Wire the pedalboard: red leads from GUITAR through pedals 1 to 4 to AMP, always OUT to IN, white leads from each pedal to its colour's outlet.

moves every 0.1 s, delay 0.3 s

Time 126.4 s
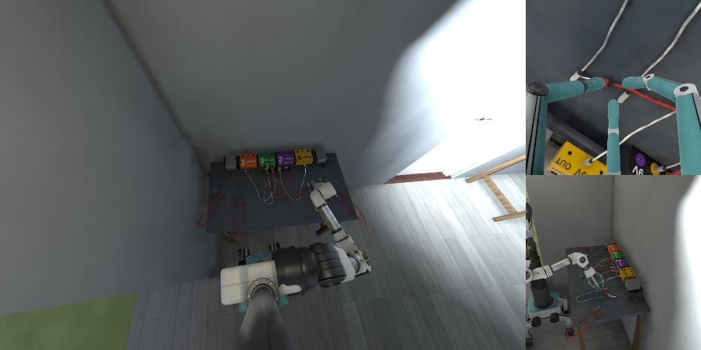C562 R589783377509590542401511498028t500480699i517510699m482510700e600731257

R502498516492533509500
R502498516493533508500
R502498515493533507500
R502498514494531505500
R502498513494528504500
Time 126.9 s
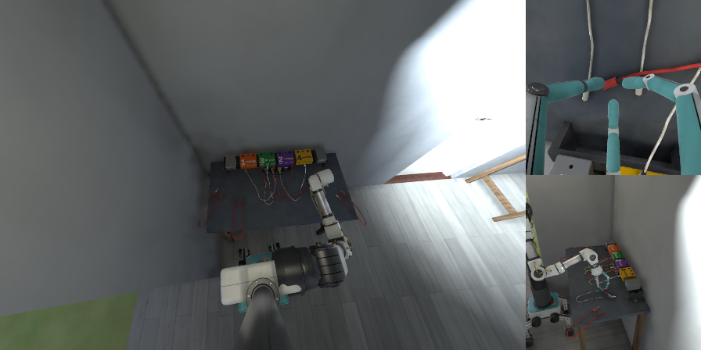C562 R591784383512596524414498551028t500480699i517510699m482510700e587736276

R501499509496521502500
R500499505497514501500
R500498503498510500500
R500498502499508500500
hold
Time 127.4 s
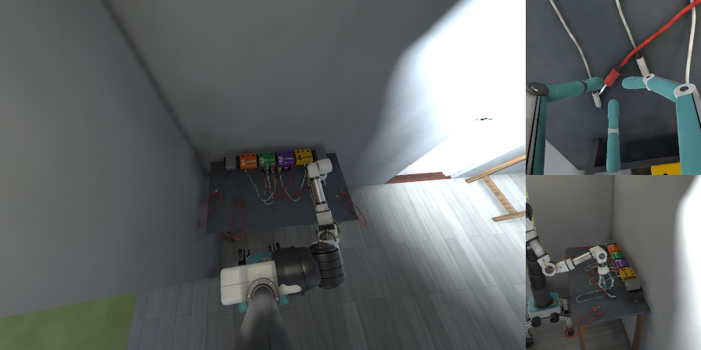C562 R592784387513598512437499578028t500480699i517510699m482510700e578735289

R499499500500502500500
hold
hold
hold
hold
R500498498
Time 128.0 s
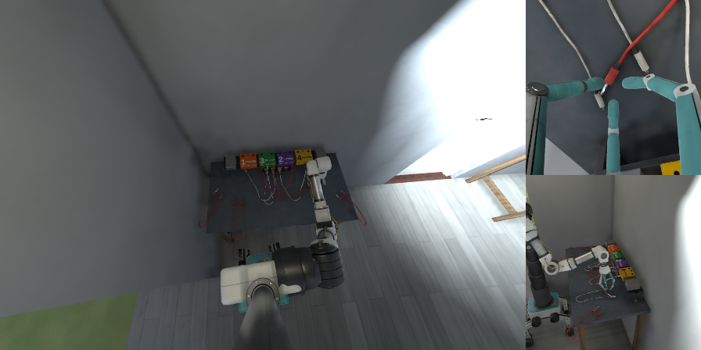C562 R592784388514599510442500581028t500480699i517510699m482510700e577735292

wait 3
R499507498500498500500
R499516497500496500500
R498521497500496499500
R499519498500497499500
R498515499
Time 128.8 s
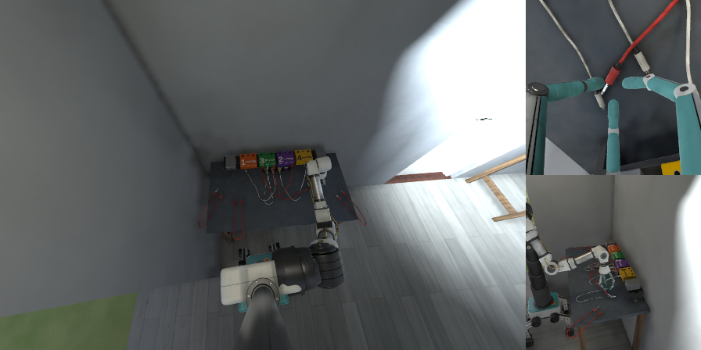C562 R592785388513599510440500580028t500480699i517510699m482510700e577735290

R499512499500499500500
R499507498
hold
Ri501500501
hold
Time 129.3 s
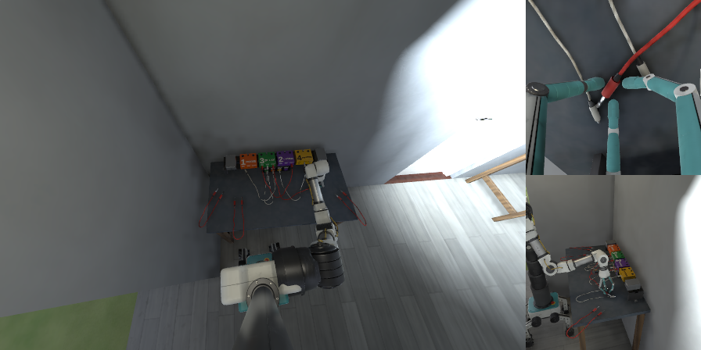C562 R592793387514598511438500578028t500480699i517510699m482510700e577736289

hold
R500500499t500505500i498498501m505497500
hold
Rt500505500i497498501m505497500
Rt500501500i497497501m505497500
Rt500503499i498498499m505497498
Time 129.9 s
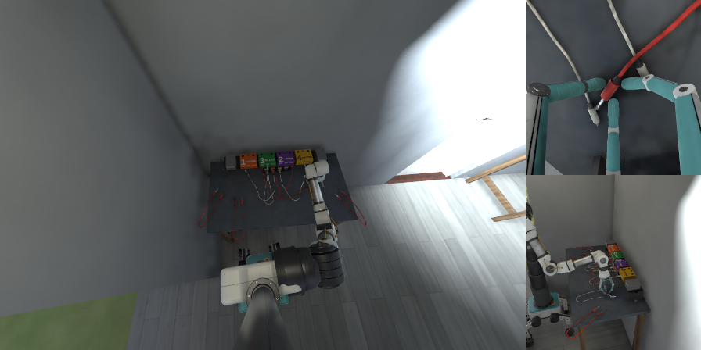C562 R592794387513599511437500578020t500484700i514509699m486508700e577736289

Rt500511496i489493495m512492494
Rt500518493i481488491m519488490
Rt500520492i481487491m519486490
Rt500520493i488487494m514486494
Rt500519493i489486494m512485494
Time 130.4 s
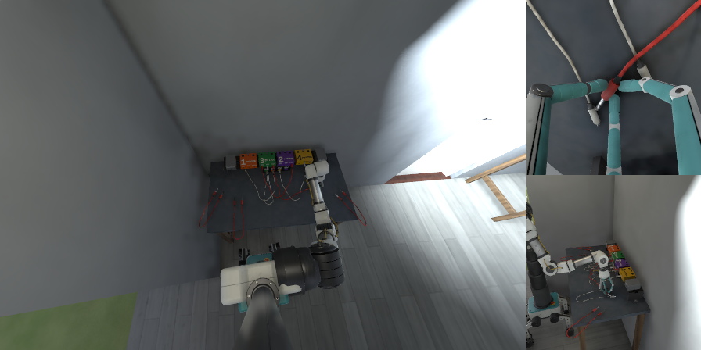C562 R592794387514599511437500578009t500486699i507507697m494507697e577736289

Rt500518493i489485494m511484494
hold
Ri490485494m510483494
hold
hold
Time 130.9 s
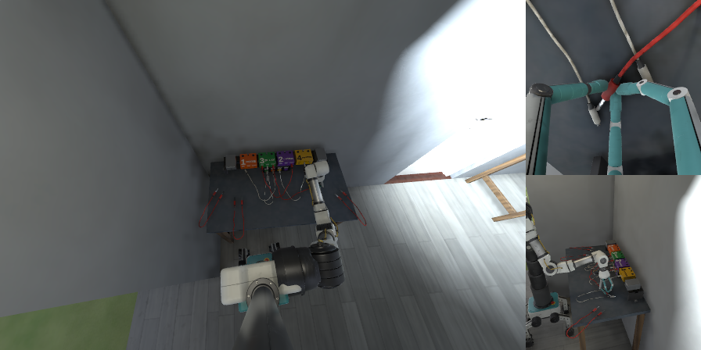C562 R592794387514598511437500578008t500485698i506506697m495506697e577736289

R500487501500499500500t500520493i491485494m508483494
R501476506500497500500e502495511
R506475526500489500500e505485526
R509485544500482500500i492485494m507483494
R511498549500480500500
R509508540500483500500i493485495m506483495
R505515523501489500500
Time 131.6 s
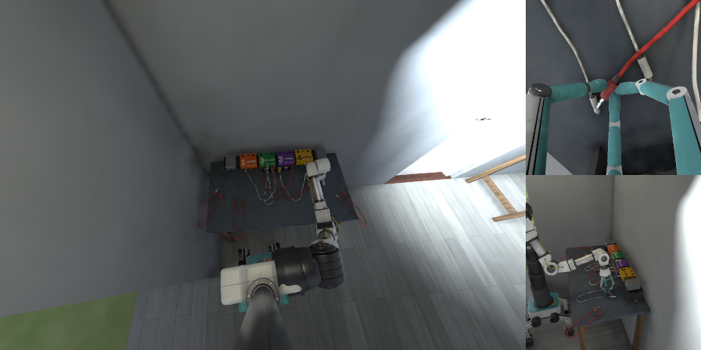C562 R593788393513599512431500573008t500485699i506505697m495505697e578731297

R502516509
R500511501t500521492i494485495m505482495
R499505499
Rt500522492i495484495m505483495
hold
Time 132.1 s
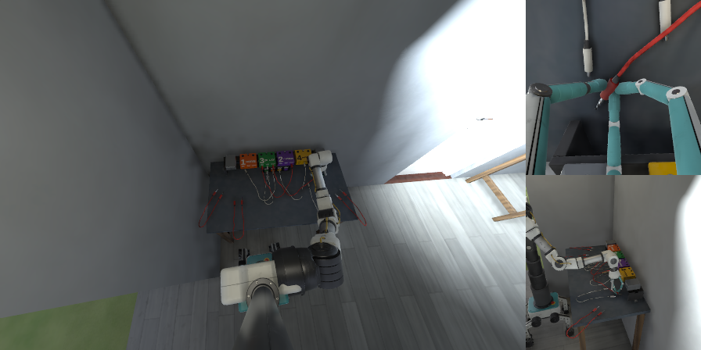C562 R596793406510599514419500558008t500484699i506505697m494504697e579726305

hold
R499495499t500511497i497493498m503493498
R499491498500499500500t500500499i499500500m500500501
R499484497501494498500t500499500i501500500m499500500
R498479496503489495500t500499500i502500500m498500500
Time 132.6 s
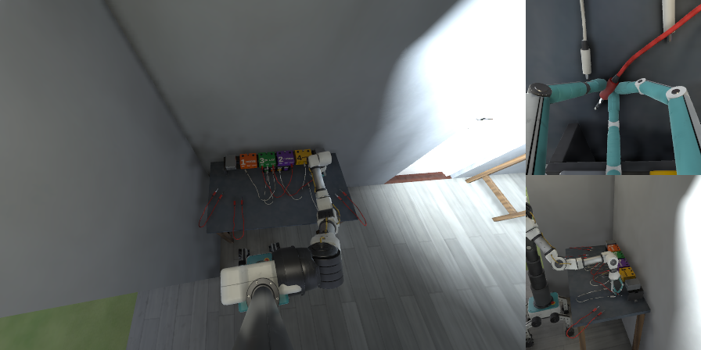C562 R596794406510598514419500558008t500484699i506505697m494504697e579726304

R497481494505480491500i502500500m498500500
R495487492507474488500m499500500
R495493491507469486500
R494496491507468484500
R495497491506469483500i501499499
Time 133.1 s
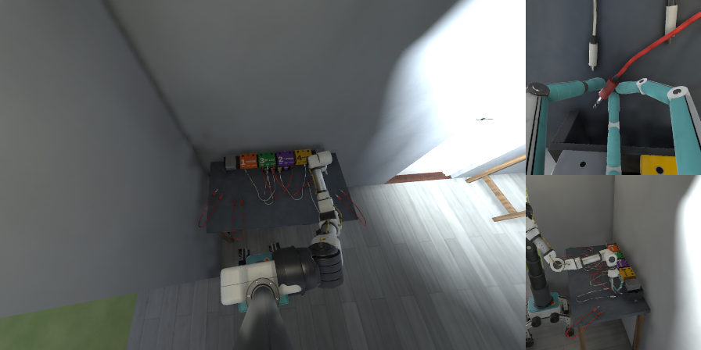C562 R596787405516596522408506540013t500481699i508507697m492505698e584727298

R495498491506470482500t500500499
R495499492505470480500
R495500492504471479500
R494500492504472478500i503501501m497502500
R495500491503473477500t500501501i504502502m494503501
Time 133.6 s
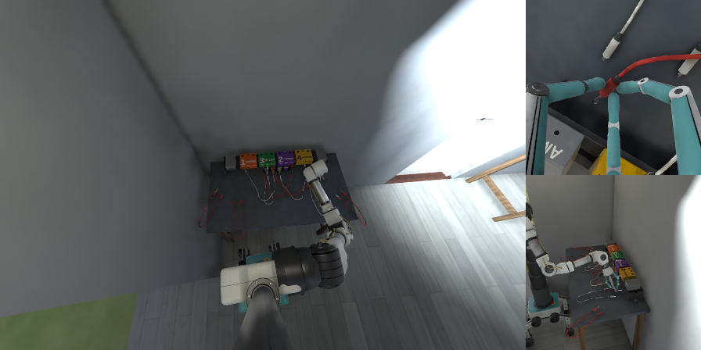C562 R595785403526588541405530495013t500481698i509506696m492505698e595728285

R495500491503473476500i505502502m494503501
R495500492502474475500i503502502m496502501e516492485
R495500492501475474500i502501501m497501501
R495501492501477473500
R496504493501481477500i501500500
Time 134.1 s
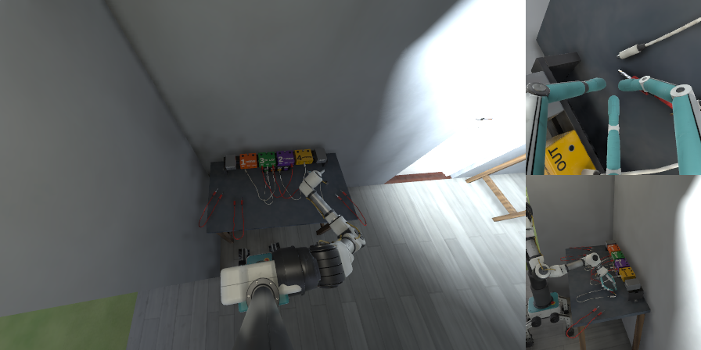C562 R593785401534576556428559463020t500482699i513508698m487508699e604724277

R497506495501486482500
R498505497500492489500
hold
hold
hold
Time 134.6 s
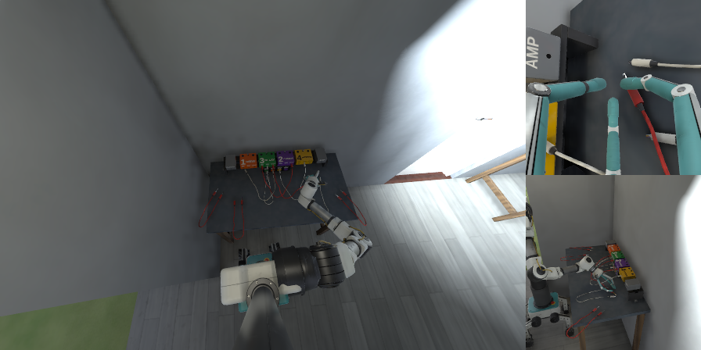C562 R592786400540562567466578447023t500482699i515509699m485509699e607722274

R491499491501506500500
R483500483501511500500
R477500479501513500500
R479498482501512499500
R486498488501509499500
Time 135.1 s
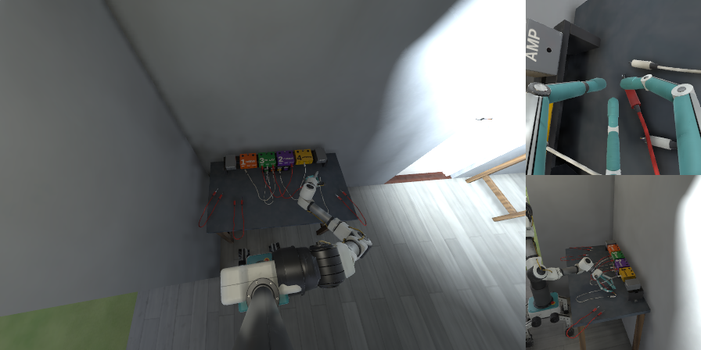C562 R591787398543561567467579448023t500482699i515509699m485509699e604725274

hold
hold
hold
R504506502500496501500
R508514505500493501500
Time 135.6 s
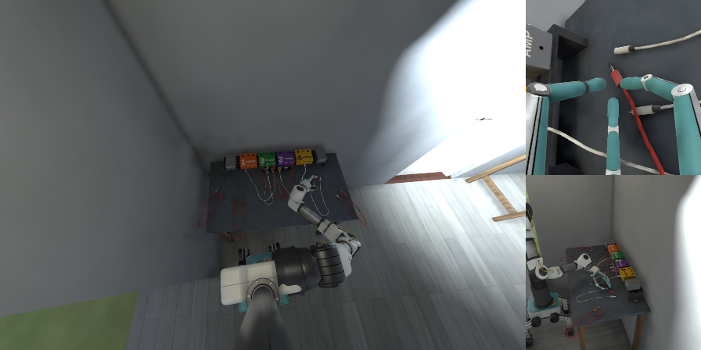C562 R586787392552560561461580454023t500482699i515509699m485509699e597730274

R508517504500493500500
R505514502
R500508500
hold
hold
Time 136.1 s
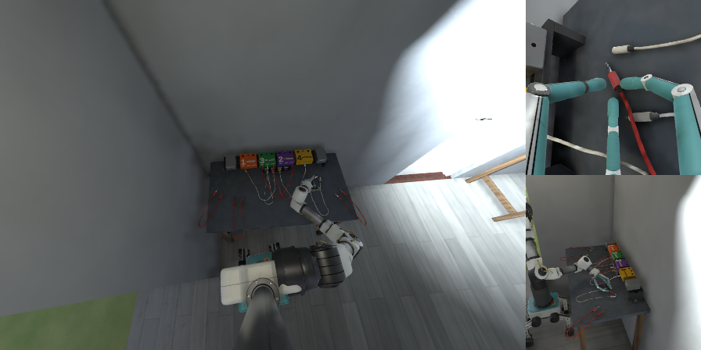C562 R588792394547560564464580452023t500482699i515509699m485509699e600729273

R499500499
Ri500502500m499502500
Ri487495499m512495499
Ri478490492m522489491
hold
Rt500502500m512494494
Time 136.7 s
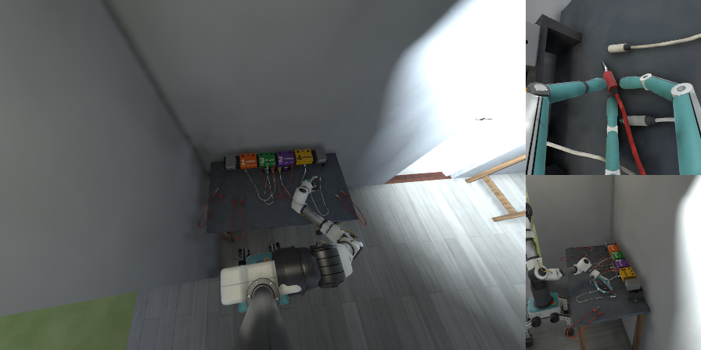C562 R588793394547560564464580451018t500482699i512506699m487506699e600729273

Rt500502500i490495495m511496495
hold
hold
Ri489495495
hold
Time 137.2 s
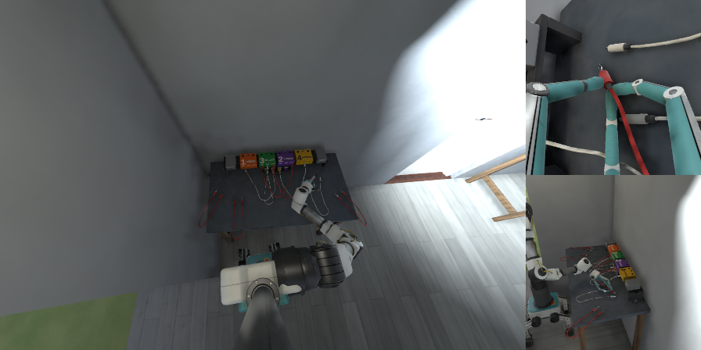C562 R588793394547560564464580451007t500479700i504502696m497499695e600729273

hold
R497494496t500504499i512507504m486513505
R495488493m483515506
R494482492t500503499m488510504
R495479493500499500500t500500501m498501500
R497484496t500499500m502498499
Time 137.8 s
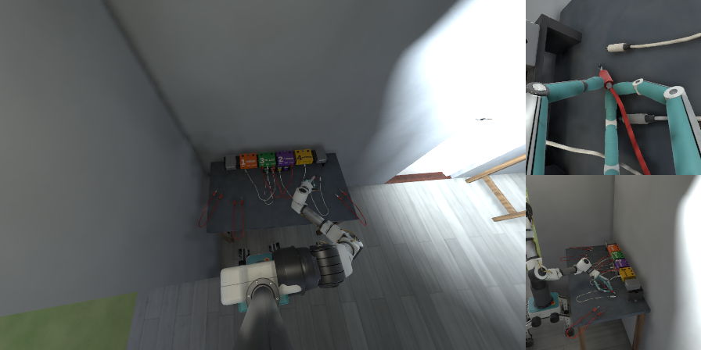C562 R587792394547560564464580451014t500482700i509506698m490505698e600729272

Rt500499500
Rm501499500
hold
hold
R498501507
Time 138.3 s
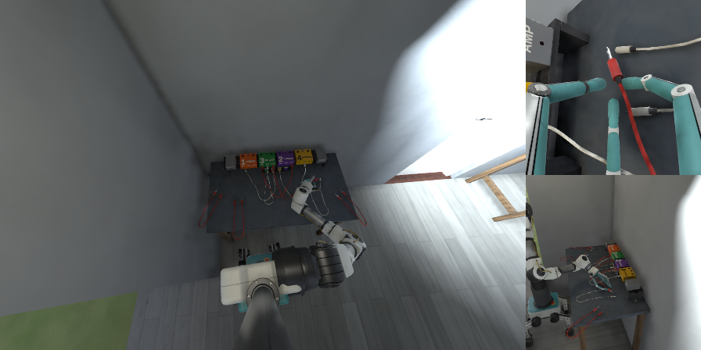C562 R586787392546561565464580451024t500482699i515509700m484510699e602727272

R498504515
R497508518
R498511513
R500511506
R502509501
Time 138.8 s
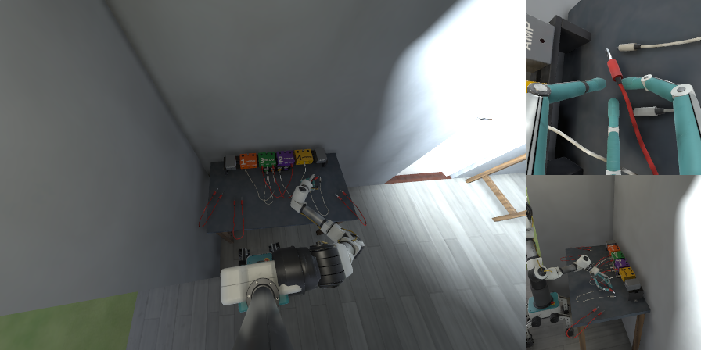C562 R585789397547561564465580451023t500482699i515509700m484509699e600728275

R505505497
R506501495
R505493493
R502486492
R499480492
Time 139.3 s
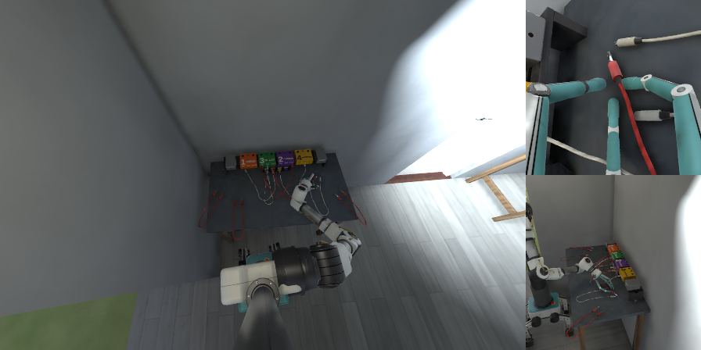C562 R587792397546561565465580451023t500482699i515509700m484509699e599729275

R497478492
R497483494
hold
hold
hold
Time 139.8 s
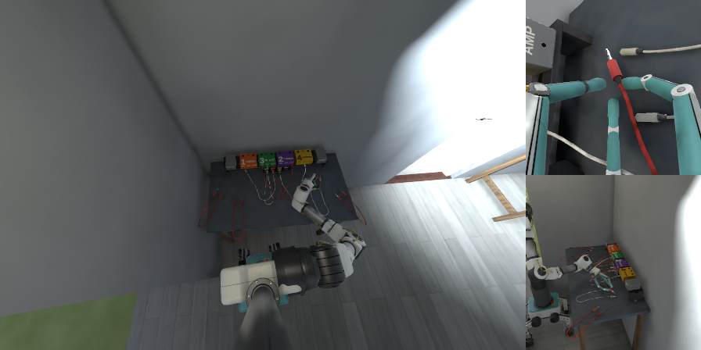C562 R587785394546561565464580451023t500482699i516509700m484509699e602726273

R501500504496501503500t500497500i503502500m497501500
R503501508491501507500m497502500
R506503514485500511500
R507504517480500514500t500499500
R508505519478500516500
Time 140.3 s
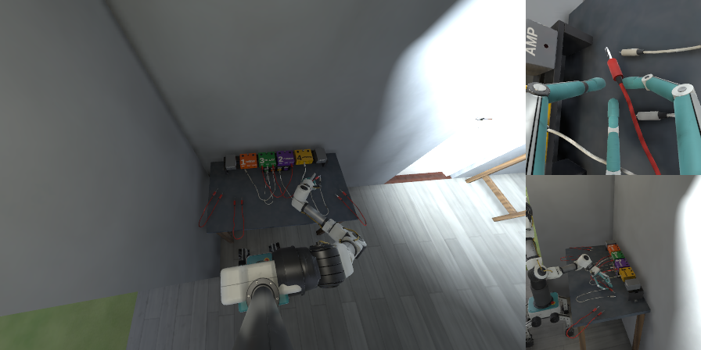C562 R587786396545565561461576448028t500480699i518511700m482510699e602726275

R508505518477500517500
R507505515476500517500
R505504511477500517500
R503504507479501516500
R502503503482501513500
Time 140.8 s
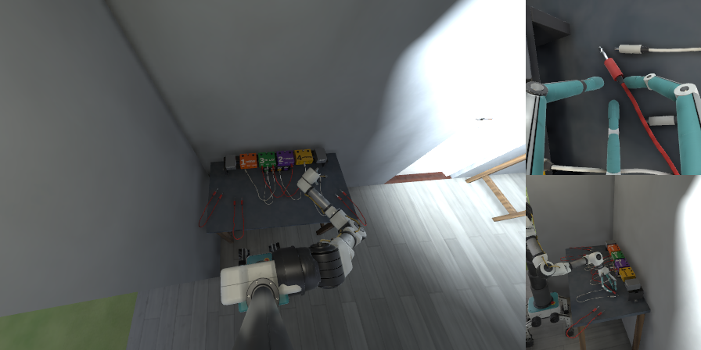C562 R590791402524592532446540426030t500479699i518511700m482511699e602719290

R503500500488500509500
R503499497493500505500m500499500
R505498495
R506497493
R506491494
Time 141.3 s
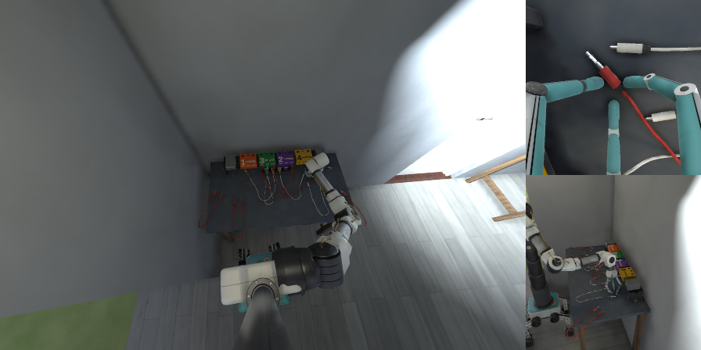C562 R591793402509599512441515421030t500479699i518511700m482511699e598715301

R504485495
R503481497
R502480497
R500485498
hold
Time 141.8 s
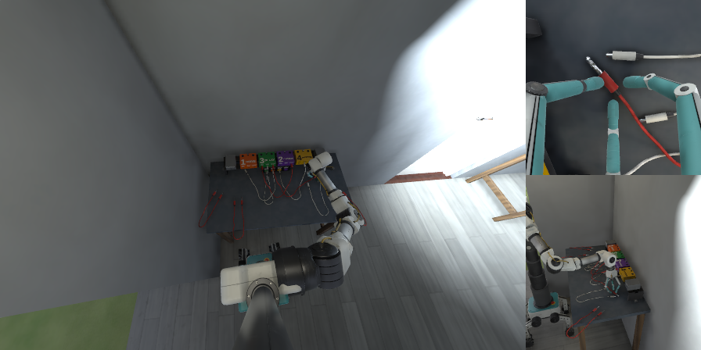C562 R593788400509599512441515421030t500479699i518511700m482510699e601713300

hold
hold
hold
R497499497505501496500t500501500i498499500m501500500e500506492
R495500495510501491500t500511497i486491495m514492496
R491502491517502485500t500502500i498498500m502499500
